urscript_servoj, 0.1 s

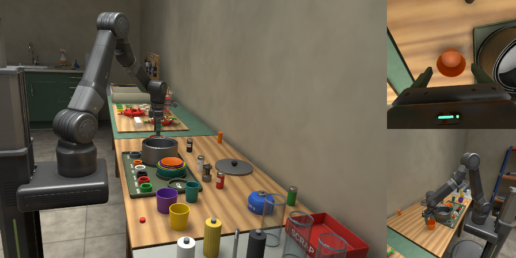R joints -46 37 94 0 50 51, 427 285 90, 0 0 -100, -9 -100 0, 97. Torso joints 480. Base. Camera 142 -1135 533, 31 91 -28, 95 -30 6
servoj([-0.7997, 0.6419, 1.6321, 0.0011, 0.8683, 0.8933])
rq_move(30)
set_torso([0.480])
set_base([0.000, 0.000, 0.0000])

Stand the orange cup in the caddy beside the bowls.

servoj([-0.8008, 0.6566, 1.6362, 0.0010, 0.8499, 0.8944])
